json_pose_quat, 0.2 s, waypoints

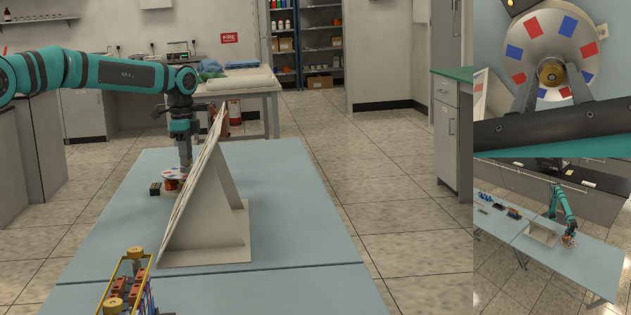R 628 464 90, 0 0 -100, 30 95 0, 39. Base. Camera 592 -1239 488, 10 97 -23, 99 -12 -8
{"arm": {"position": [0.628, 0.464, 0.090], "rotation": [0.000, 0.154, 0.988, -0.002], "gripper": 0.039}, "base": [0.000, 0.000, 0.000]}

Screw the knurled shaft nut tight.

{"arm": {"position": [0.627, 0.464, 0.091], "rotation": [-0.001, -0.153, 0.988, -0.001]}}
